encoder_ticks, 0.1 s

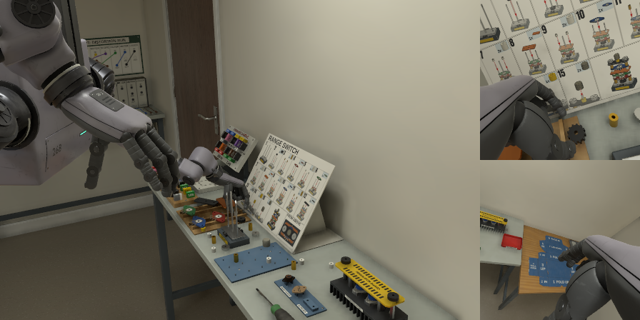R joints 33 99 135 -87 80 -135, 325 -310 514, 0 0 -100, 100 0 0, 96, tips 15 -12 123, 26 105 124, 5 106 125, -16 106 122, -40 102 103. L joints -31 53 92 19 -27 73, 353 585 47, 16 -20 -97, -75 -66 2, 23, tips 15 -20 124, 23 -73 126, 5 -44 74, -11 -40 66, -27 -37 60. Torso joints 683. Base. Camera 554 -887 752, -12 94 -33, 99 11 -4
2418,3177,3580,1063,2963,508,96,15,-12,123,26,105,124,5,106,125,-16,106,122,-40,102,103,1692,2647,3090,2264,1737,2881,23,15,-20,124,23,-73,126,5,-44,74,-11,-40,66,-27,-37,60,683,0,0,2048

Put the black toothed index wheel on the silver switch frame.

2420,3174,3579,1062,2966,507,96,15,-12,123,26,105,124,5,106,125,-16,106,122,-40,102,103,1710,2627,3080,2269,1731,2853,24,15,-20,124,23,-73,125,5,-44,74,-11,-40,66,-27,-37,60,683,0,0,2048
